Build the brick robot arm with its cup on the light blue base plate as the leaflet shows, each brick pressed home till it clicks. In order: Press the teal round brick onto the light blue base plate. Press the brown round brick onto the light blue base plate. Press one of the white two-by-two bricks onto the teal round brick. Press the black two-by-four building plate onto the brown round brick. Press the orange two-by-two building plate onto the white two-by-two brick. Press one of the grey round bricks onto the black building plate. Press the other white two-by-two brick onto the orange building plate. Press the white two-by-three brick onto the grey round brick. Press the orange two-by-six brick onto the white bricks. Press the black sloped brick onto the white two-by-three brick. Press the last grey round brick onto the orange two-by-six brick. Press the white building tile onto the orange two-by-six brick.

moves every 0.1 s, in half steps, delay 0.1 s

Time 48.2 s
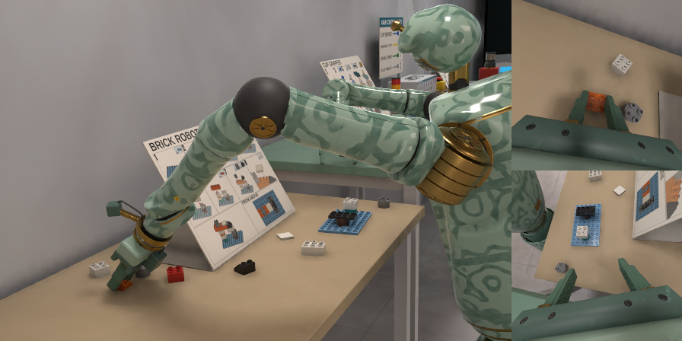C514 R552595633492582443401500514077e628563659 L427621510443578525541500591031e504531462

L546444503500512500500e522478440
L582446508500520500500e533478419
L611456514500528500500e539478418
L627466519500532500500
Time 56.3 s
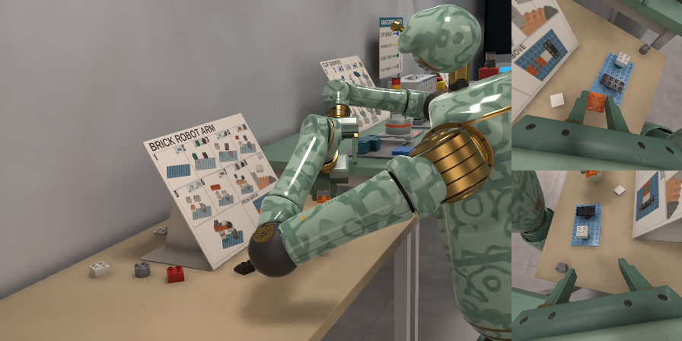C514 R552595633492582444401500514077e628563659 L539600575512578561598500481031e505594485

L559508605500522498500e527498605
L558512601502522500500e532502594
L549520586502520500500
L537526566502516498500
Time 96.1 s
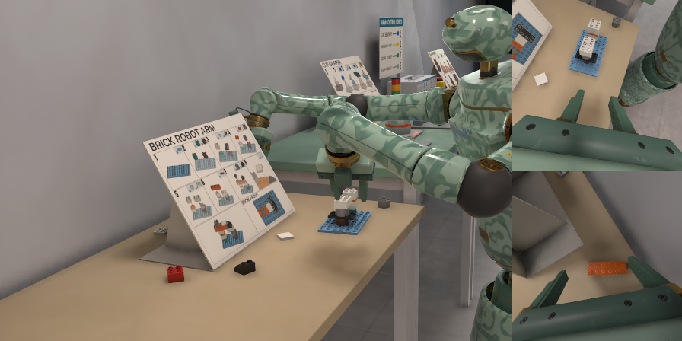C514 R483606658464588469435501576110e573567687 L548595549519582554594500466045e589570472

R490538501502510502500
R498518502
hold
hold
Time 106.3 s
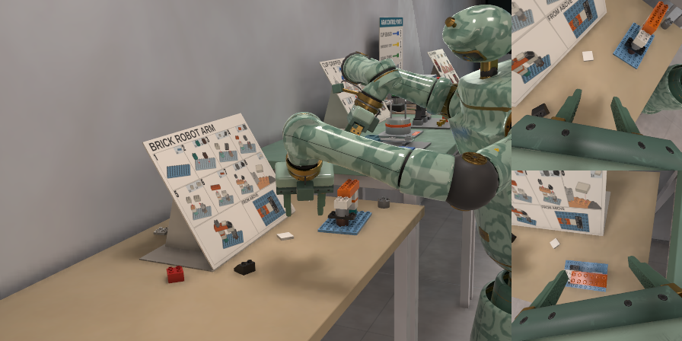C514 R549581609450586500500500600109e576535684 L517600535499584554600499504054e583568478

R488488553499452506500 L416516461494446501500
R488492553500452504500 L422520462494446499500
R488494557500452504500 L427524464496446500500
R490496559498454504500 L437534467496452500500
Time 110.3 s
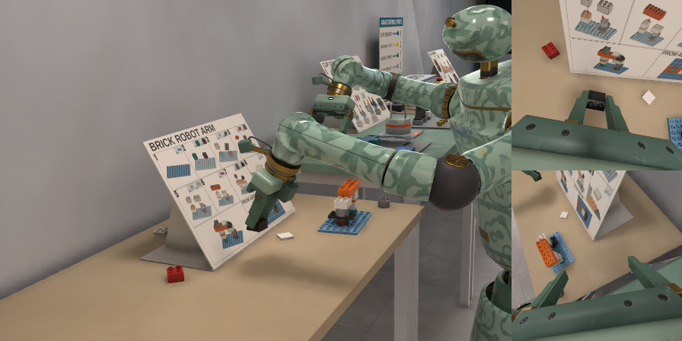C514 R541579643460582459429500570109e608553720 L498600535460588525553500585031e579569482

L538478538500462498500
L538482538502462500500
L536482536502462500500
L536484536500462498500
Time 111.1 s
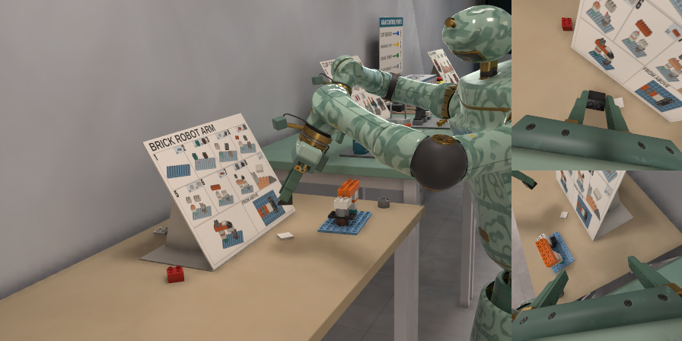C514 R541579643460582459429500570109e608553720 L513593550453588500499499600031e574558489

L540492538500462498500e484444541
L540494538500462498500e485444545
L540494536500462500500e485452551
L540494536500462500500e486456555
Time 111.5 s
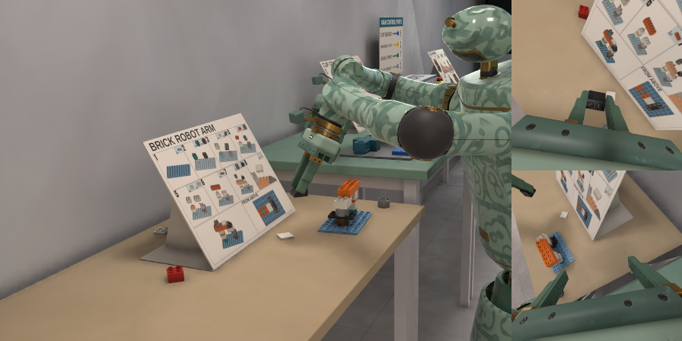C514 R541579643460582459429500570109e608553720 L521592558455588487472500596031e571547498

L540494536502462498500e488462555
L540494536502462498500e490468555
L540498536500462498500e490476559
L540500538500462498500e494472562
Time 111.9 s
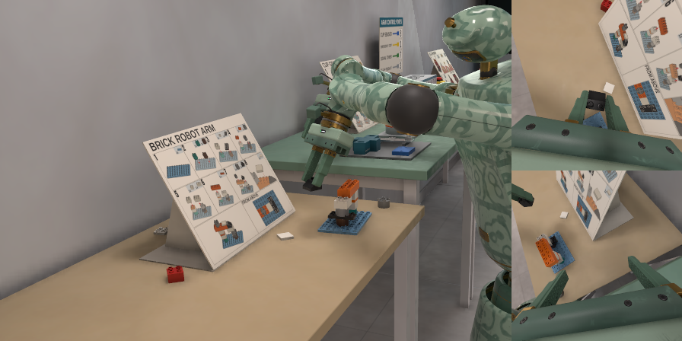C514 R541579643460582459429500570109e608553720 L530591566460588475446499584031e569540510

L542500539500462498500
L542498537500462500500
L542502537500462500500e498488558
L542504539502462500500e500490558
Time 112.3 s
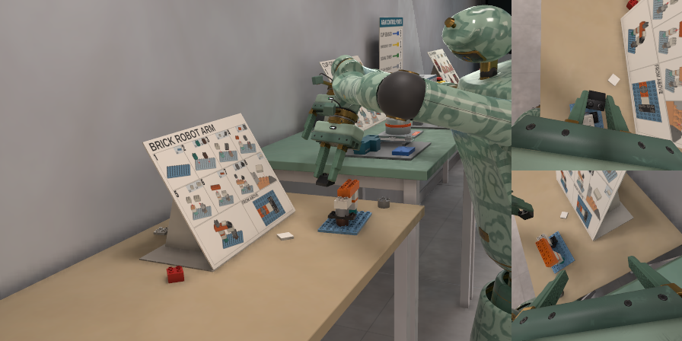C514 R541579643460582459429500570109e608553720 L539591574469588464424500565031e568536523

L542506539502464498500e500496556
L539508534500468498500e501500550
L531514527500472498500e502500540
L518516516500482500500e501500524
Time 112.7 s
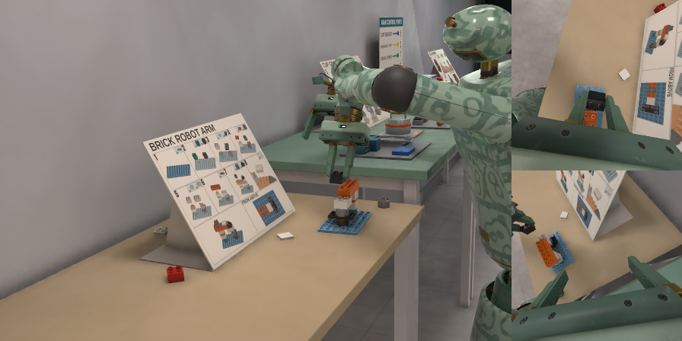C514 R541580643460582459429500570109e608553720 L547592582479588458410500544031e568535534

L509518507e497512512
Le496512500
L502504500
hold
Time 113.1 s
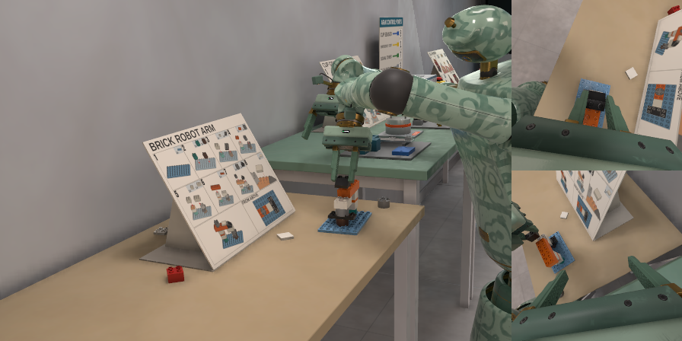C514 R541579643460582459429500570109e608553720 L548595583481588457408500539031e568537535

hold
L498502496500502500490
L497506492500504500500
L497516494
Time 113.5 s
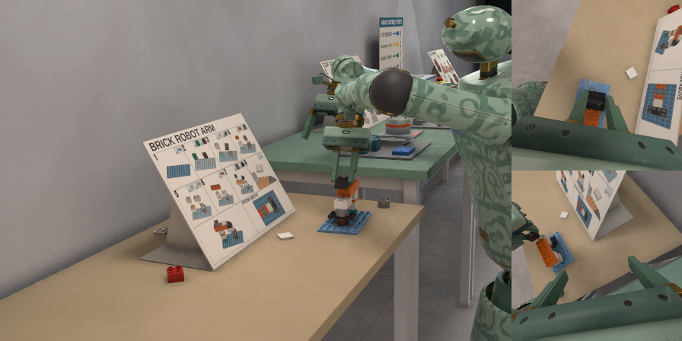C514 R541579643460582459429500570109e608553720 L548596582481588457409500541030e567537534

L500524498
L502524502
L502520502
L502514502
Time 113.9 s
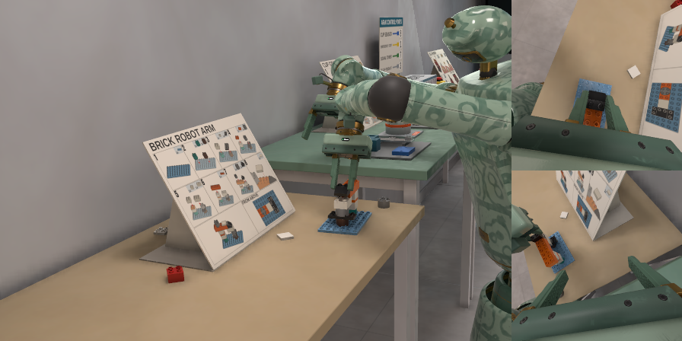C514 R541579643460582459429500570109e608553720 L548601582481588457409500541030e566540534

L502510500
L502510500
L502512500
L502514500
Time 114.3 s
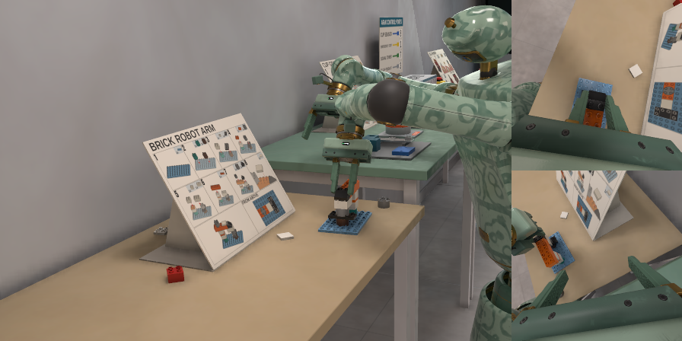C514 R541579643460582459429500570109e608553720 L548603583480588457409499541030e566542534

L502518500
L502516500502500498500
hold
hold
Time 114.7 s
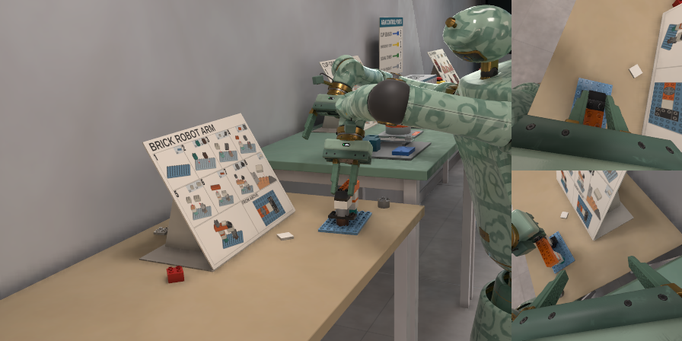C514 R542579643460582459429500570109e608553720 L548603583480588456409500541030e566542535

L500518498
L500518500500500496500
L500520500
hold
hold
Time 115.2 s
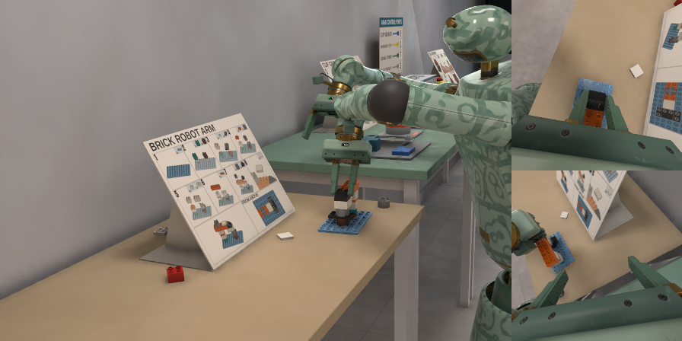C514 R542579643460582459429500570109e608553720 L548603583481587455409501541030e566542536

L502512498
L502508498502500500515
hold
hold
L500498500
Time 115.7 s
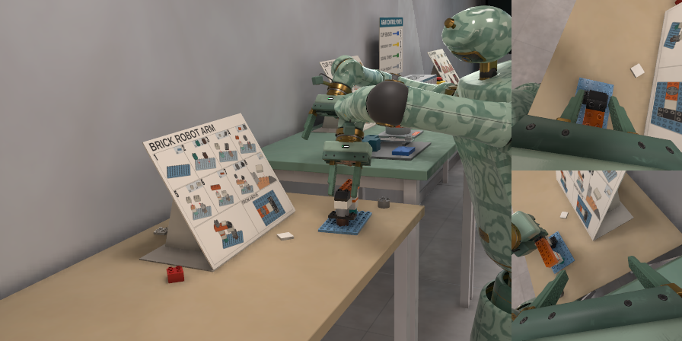C514 R541579643460582459429500570109e608553720 L548604583481588456409501541045e566543535

L502492500
L502476500500502500500
L504460502500506500500
L507454509500520500500
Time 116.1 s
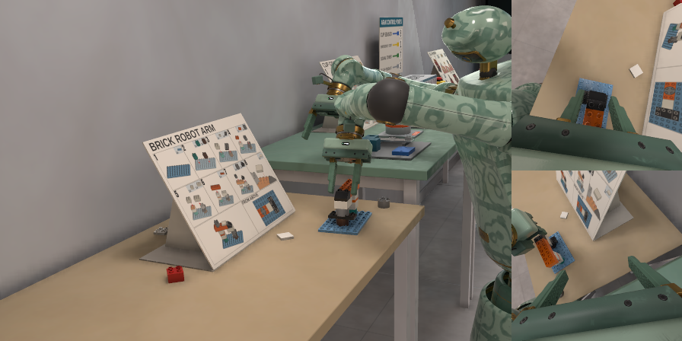C514 R541579643460582459429500570109e608553720 L548600583480588456409501542045e567539535

L514462518498536502509
L518472522496548504500
L519480526496554504500
L521486526498556502500
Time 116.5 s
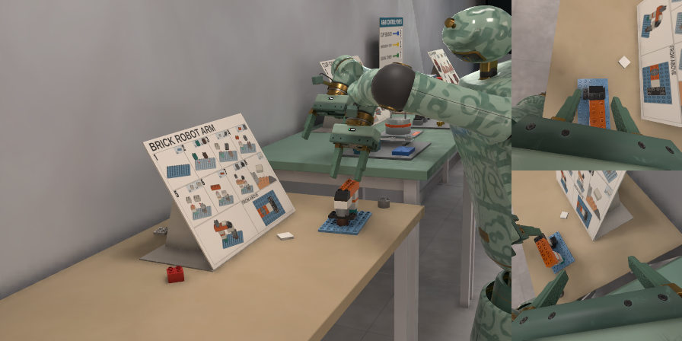C514 R541579643460582459429500570109e608553720 L551594587466587463427501569054e569533535

L521490526498554502500
L521494526498554504500
L523496529498554504500
L523496529500556504500
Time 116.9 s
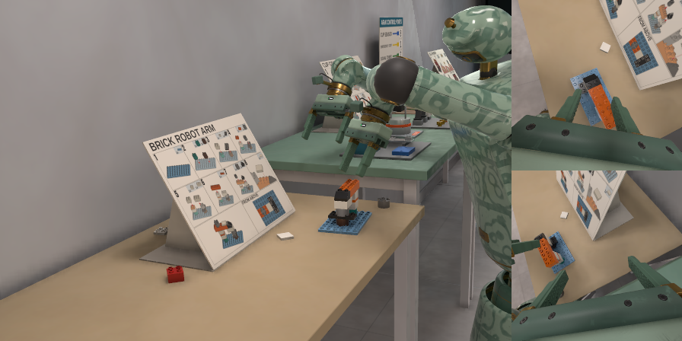C514 R541579643460582459429500570109e608553720 L556592593452585479460501592054e570531534

L521498528500554504500
L523500529500554504500
L525500531500554504500
L527502531500556504500
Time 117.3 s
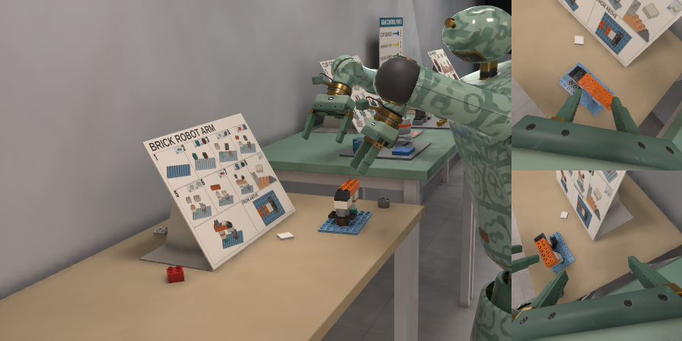C514 R541579643460582459429500570109e608553720 L560592599446584499500501600054e569531531

L525504529500556504500
L527506529502554502500
L527506531502554502500
L527508529502554504500
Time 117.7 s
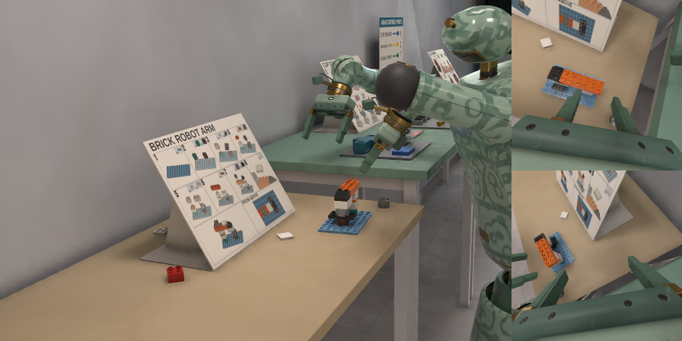C514 R541579643460582459429500570109e608553720 L566593606448583522539500592054e568534527

L529512529502556504500
L531514527502556502500
L531516527502556502500
L531518527504554502500
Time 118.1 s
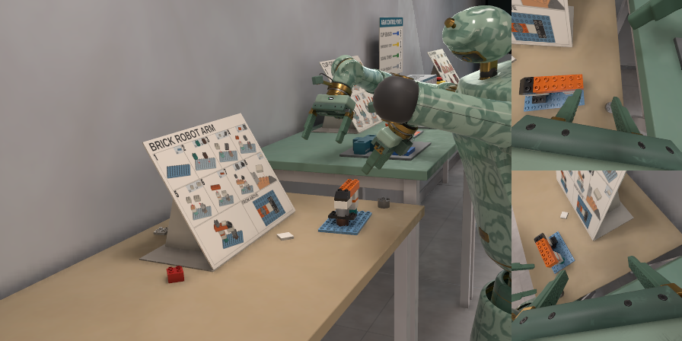C514 R541579643460582459429500570109e608553720 L572596612459581542573501569054e566541522

L531522527504554502500
L531528527504554500500
L532536525504554500500
L528550521502548500500
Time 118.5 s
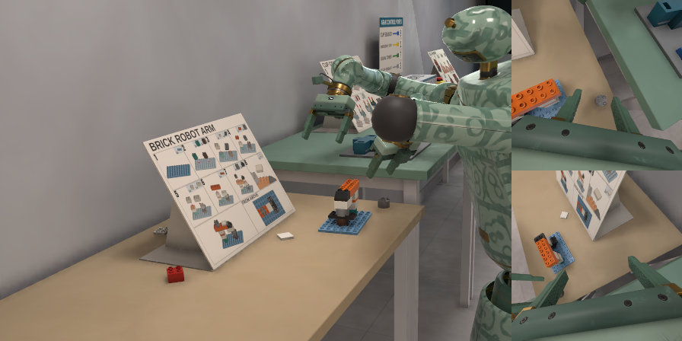C514 R541579643460582459429500570109e608553720 L579602618479580557594500535054e565550519

L522560516502538500500
L515552512502524500500
L506538503
L502518500
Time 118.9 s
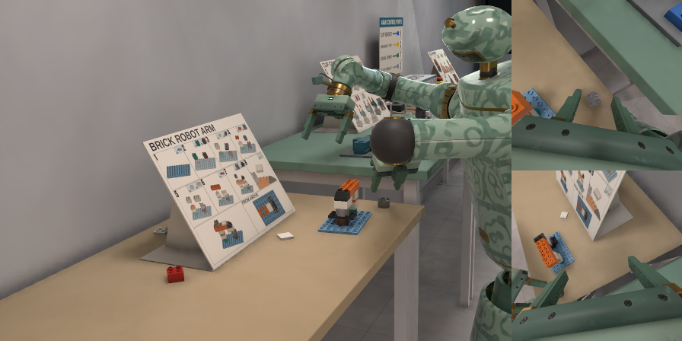C514 R541579643460582459429500570109e608553720 L582613620490579561599500516054e564559518

hold
L500500500
hold
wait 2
L497510506
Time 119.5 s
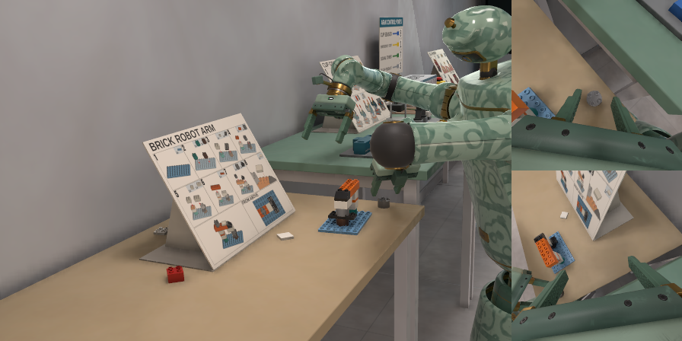C514 R541579643460582459429500570109e608553720 L582614620490579561599500517054e564560518

L495524512
L497530510
L500528504
L500518500
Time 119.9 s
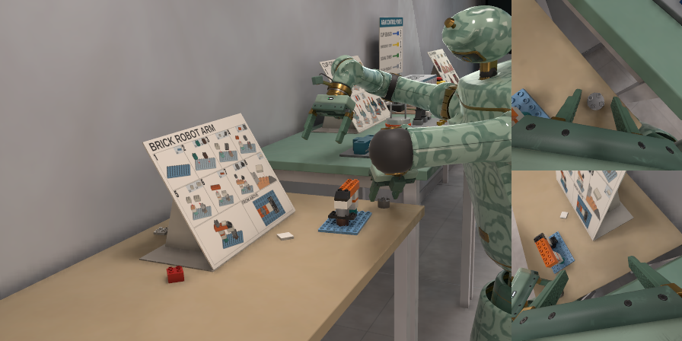C514 R541579643460582459429500570109e608553720 L581619622490579561599500517054e564564520

L502510500
L500504500
hold
hold
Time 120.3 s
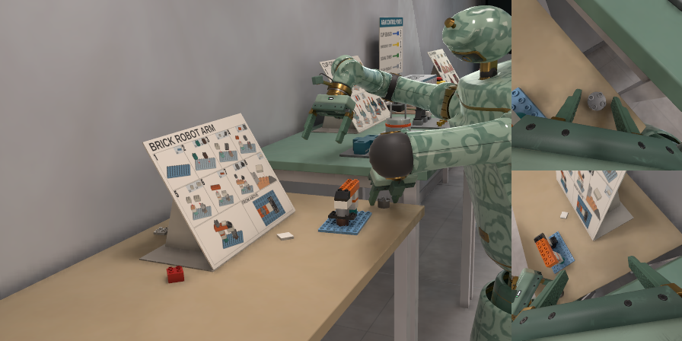C514 R541579643460582459429500570109e608553720 L581621622490579561599500517054e564565520

L502500500500500500475
hold
hold
hold
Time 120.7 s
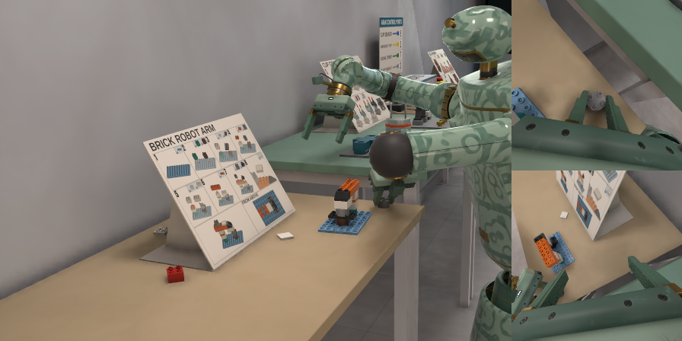C514 R541579643460582459429500570109e608553720 L581621622490579561599500517031e564565520

L502498498500500500497
hold
L500498500
hold
hold
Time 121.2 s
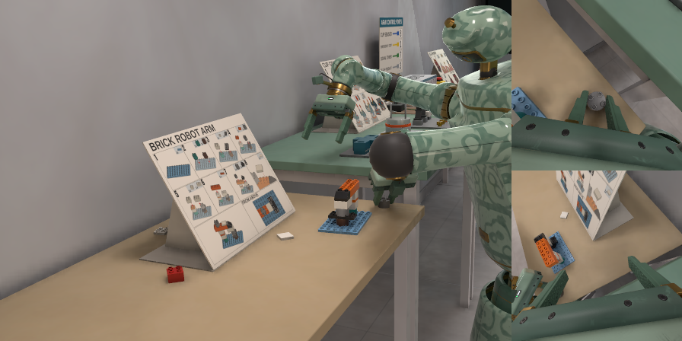C514 R541579643460582459429500570109e608553720 L581621622490579561599500517031e564565520

hold
L502478500e500478500
L502454498e500462498
L497428494500498500500e501448490
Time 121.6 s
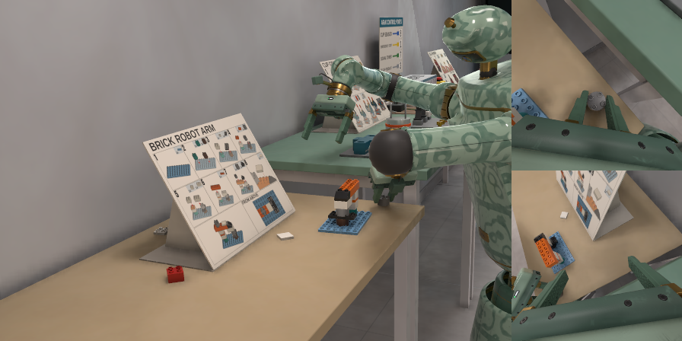C514 R541579643460582459429500570109e608553720 L581616622490579561599500517031e564561520

L487412487500492500500e504440480
L467402472500482500500e509434467
L450406457500472500500e515438453
L432426439500460500500e520450444
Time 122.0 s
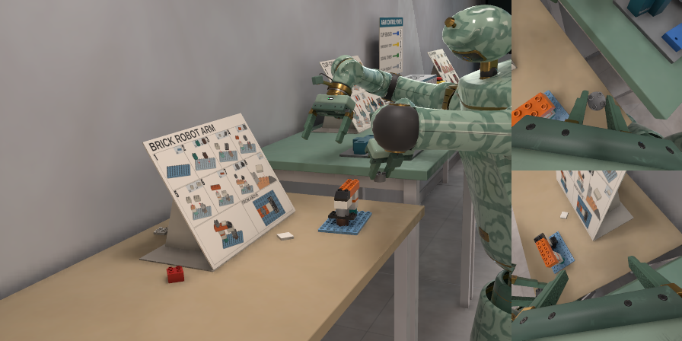C514 R541579643460582459429500570109e608553720 L574597616482579559596500529031e566548513

L419450429500454500500e523464438
L420478433502456500500
L434504443500464500500
L459520466500478500500
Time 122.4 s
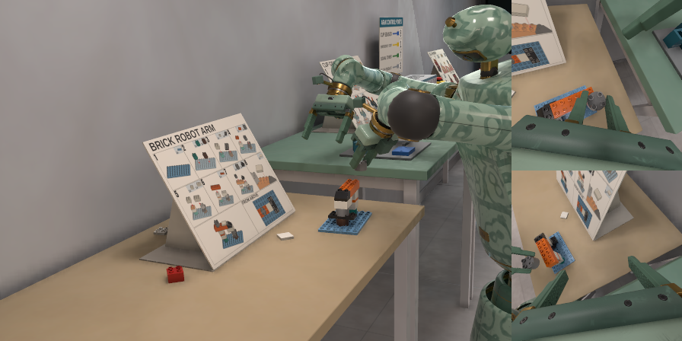C514 R541579643460582459429500570109e608553720 L559592603466579551583500556031e570544502

L485520486
L500514498
L502504500498498500500
hold
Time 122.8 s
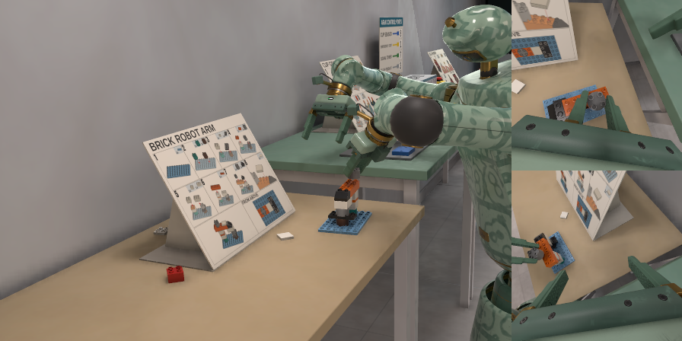C514 R541579643460582459429500570109e608553720 L557595601464579550581500559031e570546501

hold
L495502506500500502490
L491504509500498502500
L491508509
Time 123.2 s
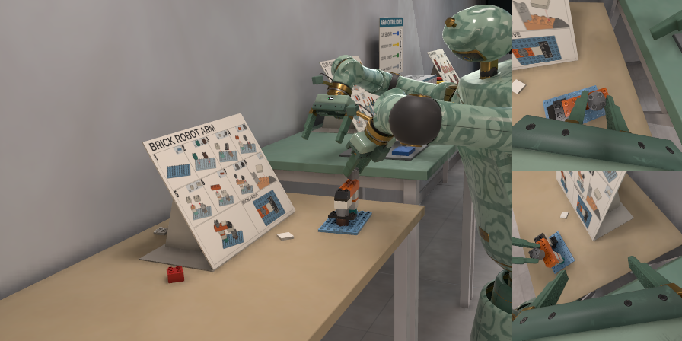C514 R541579643460582459429500570109e608553720 L556595602463579549580501560030e569546503

L495512508
L498512504
L500508500
L500510500
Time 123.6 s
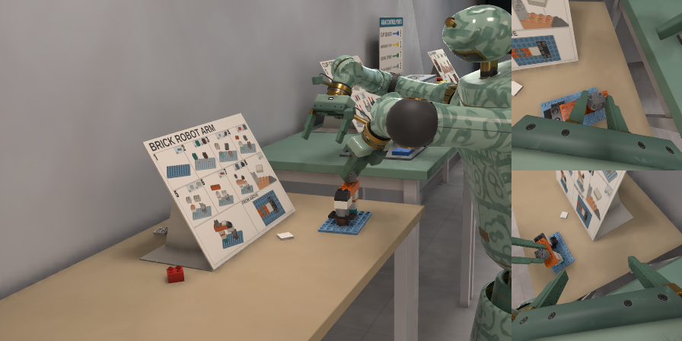C514 R541579643460582459429500570109e608553720 L555598603463579549580501560030e569548504

L502512500
L502514498500500498500
L502518498
hold
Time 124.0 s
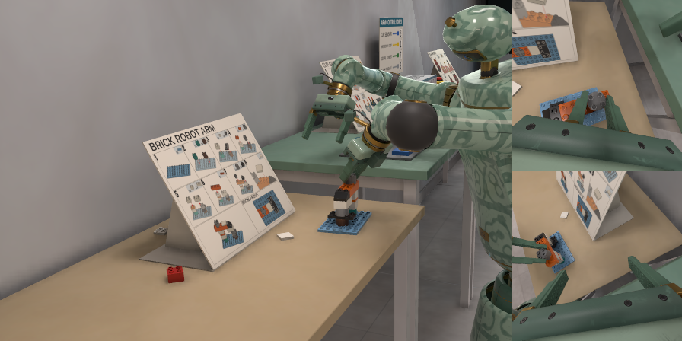C514 R541579643460582459429500570109e608553720 L555599603462578550580500560030e569549503

hold
R500500500
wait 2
L502506500
L502502500498500498515
L502500498
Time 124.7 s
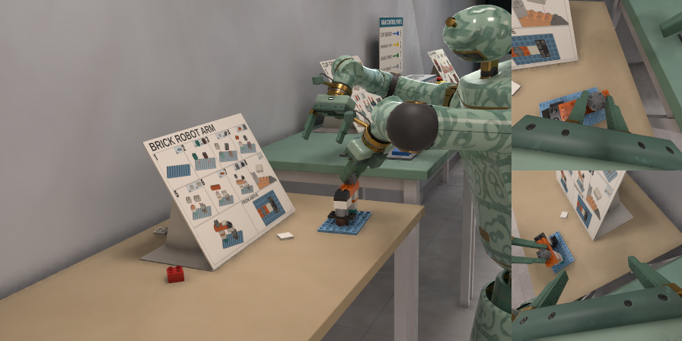C514 R541580643460582459429500570109e608553720 L555599603463578550580500560030e569549504

hold
hold
L500494500
L500478500
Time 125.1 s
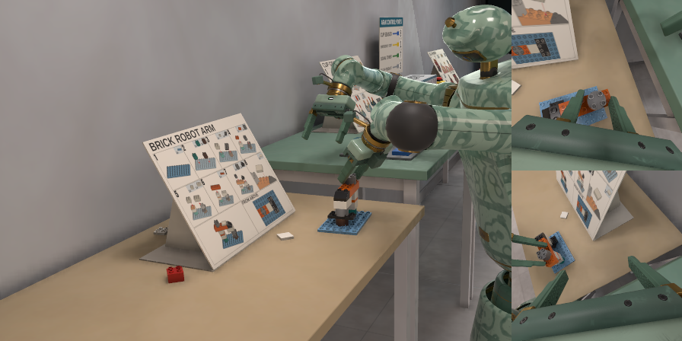C514 R541579643460582459429500570109e608553720 L555599603463579549580500560045e569549503

L496460496
L470460477500506500500
L440470456500514500509
L423484444498516500500
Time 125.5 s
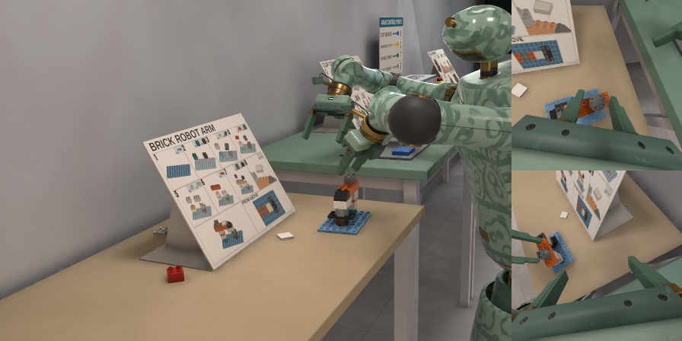C514 R542579643460582459429500570109e608553720 L551592600465579550582500557045e571546498

L420494441498518500500
L422504442498518500500
L420512439498516500500
L422520442498516500500
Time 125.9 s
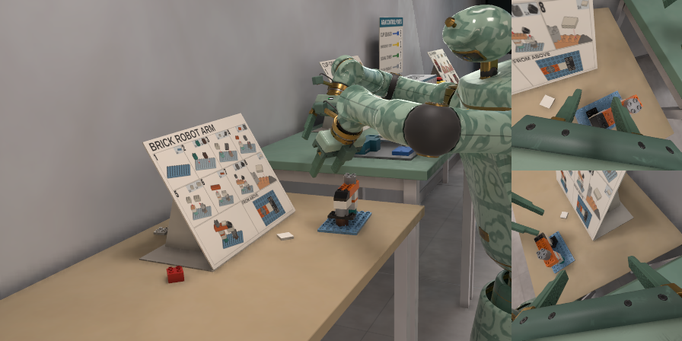C514 R541579643460582459429500570109e608553720 L534592588472580553589500546054e575550489

L423528444498516500500
L429542446498516502500
L437552453498514502500
L452562463498510502500
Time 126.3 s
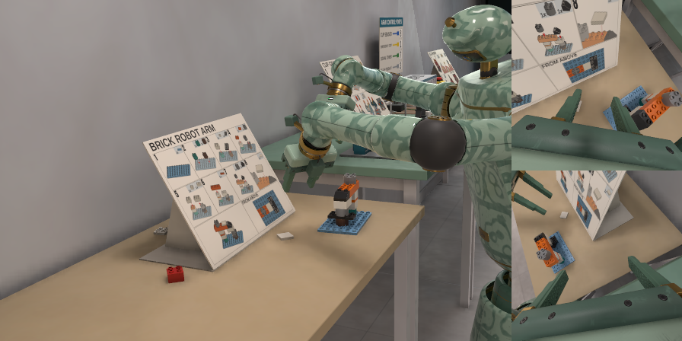C514 R541579643460582459429500570109e608553720 L518600576479581556594500535054e575557488

L466566474498508502500
L483556486
L494538495
L500518500
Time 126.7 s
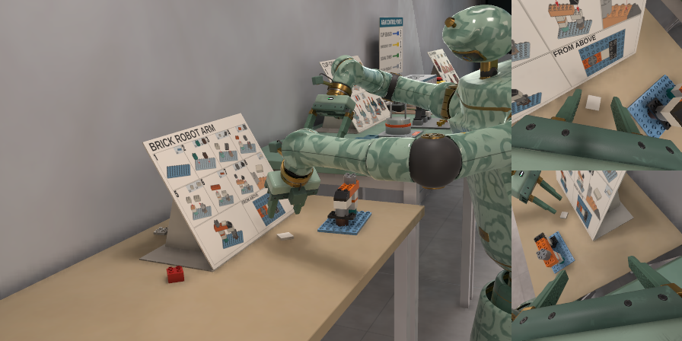C514 R541580643460582459429500570109e608553720 L512612572482581556595500531054e574563489

hold
hold
hold
L502514502
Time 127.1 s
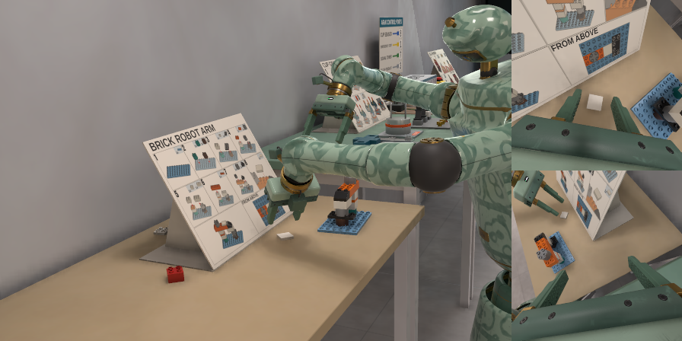C514 R541579643460582459429500570109e608553720 L512614572482581556595500531054e574564490

L504528504500498498500
L504536504
L502532500
L502524500
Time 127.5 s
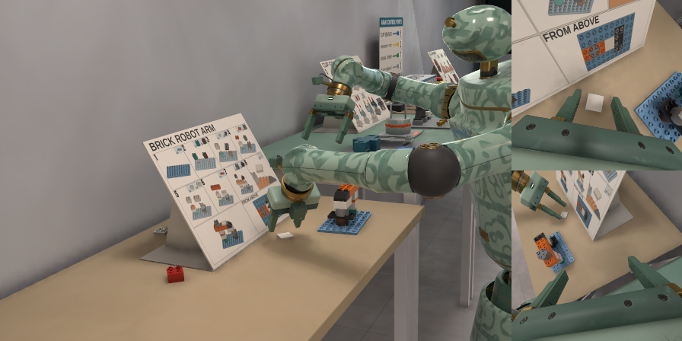C514 R541580643460582459429500570109e608553720 L512620572482581556595499532054e574567490

L500514500
hold
hold
L502500498500500500474
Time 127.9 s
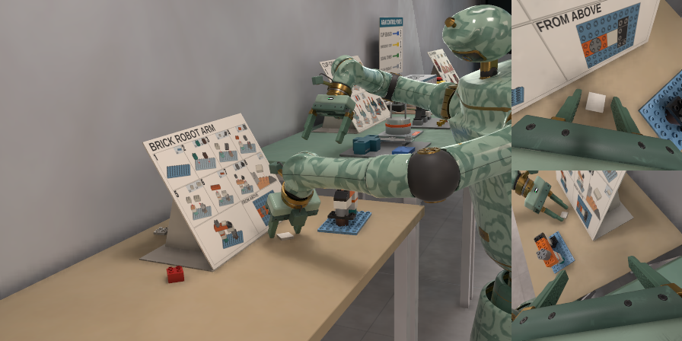C514 R541580643460582459429500570109e608553720 L512622572482581556595500532054e574568491

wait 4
L500498500500500500497
hold
hold
L502498500
